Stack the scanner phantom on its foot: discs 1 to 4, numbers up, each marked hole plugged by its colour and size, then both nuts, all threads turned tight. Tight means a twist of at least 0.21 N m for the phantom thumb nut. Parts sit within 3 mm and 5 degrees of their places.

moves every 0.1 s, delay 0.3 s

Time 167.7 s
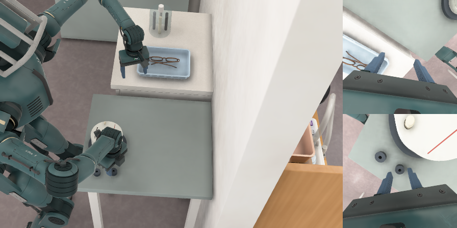C553 R468876460500600500558500582041e441784400 L482848556500600500405500468079e438787616

hold
R500501500500508500500
R500502500500517500500
R500507500500523500500
R499512500500524500500
R499514500500516500500
R500512500500506500480 L501500500
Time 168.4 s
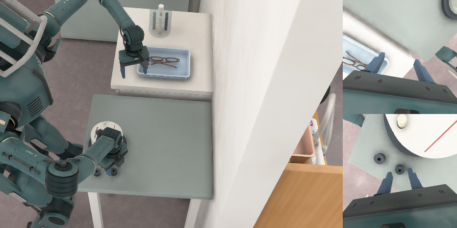C553 R468876460500600500567500574041e442784400 L482848556500600500405500468079e438787616

R500507500
R500503500
hold
R500498500500498499500
R500489500500488499500e498491500
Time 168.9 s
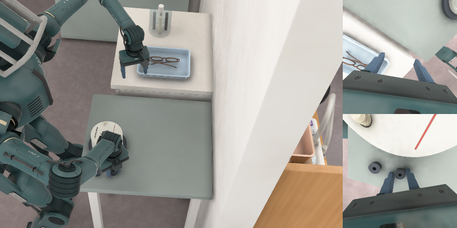C553 R467882460500600500583500556028e443787401 L482848556500600500405500468079e438787616

R500478500500475500493
R500467501500462500504
R499460502500454500500
R497460505499450500500
R494466511499449500500e496485502
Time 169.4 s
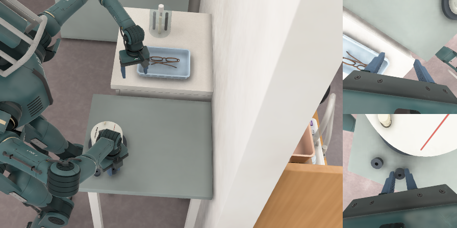C553 R468877460500600500571500570026e442784400 L482848556500600500405500468079e438786616

R491474519499448500500e501487508
R487482526499449500500e507493514
R483489533500449500500e511497520
R481493536500450500500
R483497532500457500500
